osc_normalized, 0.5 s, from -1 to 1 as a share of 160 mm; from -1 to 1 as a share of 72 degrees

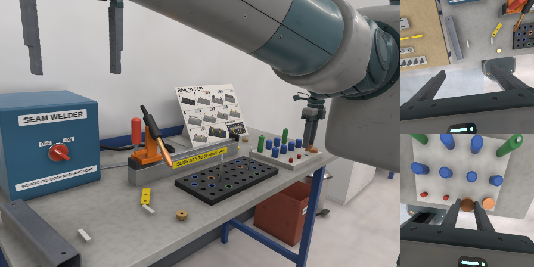R 390 -465 73, 0 0 -100, -1 -100 0, 39. L 419 508 399, 0 0 -100, 0 -100 0, 128. Base. Camera -98 726 444, 67 -69 -28, -71 -71 6

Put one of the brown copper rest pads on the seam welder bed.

[0.206, 0.483, 0.191, 0.000, 0.000, 0.000, 0.55, 0.002, -0.001, 0.000, 0.000, 0.000, 0.000, -1.00, 0.000, 0.000, 0.000]
